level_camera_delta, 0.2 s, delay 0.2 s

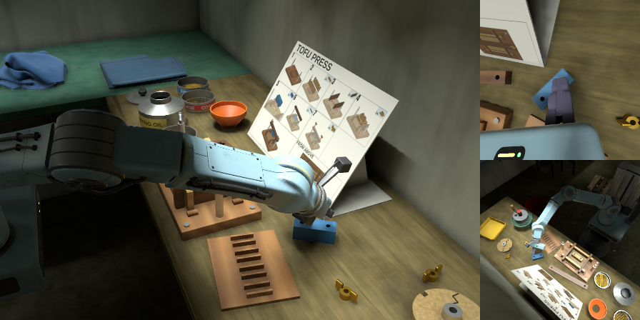R 177 585 722, 51 71 49, 70 0 -72, 0. Camera 669, 0 54 84, 100 0 0

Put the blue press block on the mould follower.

R494500499500534500546
